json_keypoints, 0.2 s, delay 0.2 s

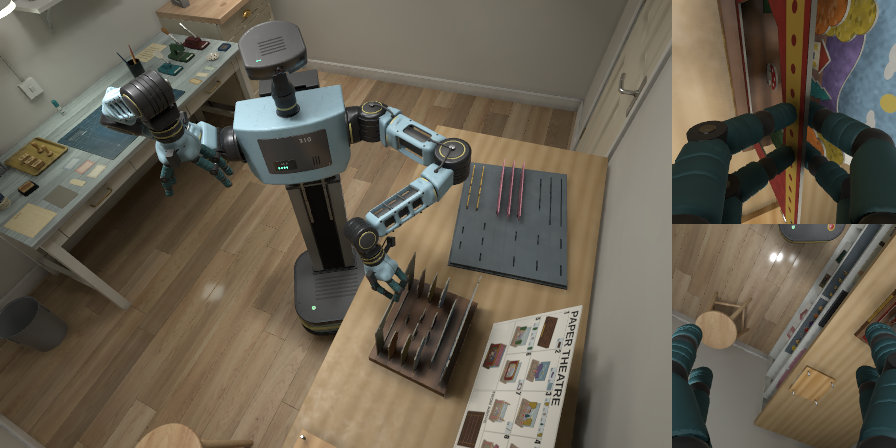R 367 -186 570, 0 0 -100, 0 100 0, 112, tips 19 -66 131, 19 66 131, -19 66 131, -19 -66 131. L 506 218 194, 26 30 -92, 52 76 39, 0, tips 19 15 131, 19 1 125, -19 1 126, -19 16 132. Base. Camera 998 146 1162, -61 -5 -79, 8 99 -13
{"right": {"points": [366.8, -186.2, 689.8, 366.7, -251.8, 569.7, 366.6, -120.1, 570.0], "thumb": [18.6, -65.9, 131.2], "index": [18.6, 65.7, 131.2], "middle": [-18.6, 65.7, 131.2], "ring": [-18.6, -65.7, 131.2]}, "left": {"points": [475.3, 181.9, 304.4, 511.2, 225.6, 198.1, 500.8, 210.4, 190.2], "thumb": [18.6, 14.6, 131.0], "index": [18.6, 0.9, 124.6], "middle": [-18.6, 1.4, 126.3], "ring": [-18.6, 15.5, 132.0]}, "base": [0.0, 0.0, 0.000]}

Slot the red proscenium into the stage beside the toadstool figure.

{"right": {"points": [367.6, -185.9, 689.7, 367.3, -251.6, 569.6, 367.2, -119.9, 569.9]}, "left": {"points": [475.8, 182.3, 303.2, 515.0, 231.0, 199.4, 497.7, 205.6, 186.4], "thumb": [18.6, 22.3, 130.8], "index": [18.6, -9.7, 129.3], "middle": [-18.6, -9.3, 131.0], "ring": [-18.6, 21.7, 131.8]}}
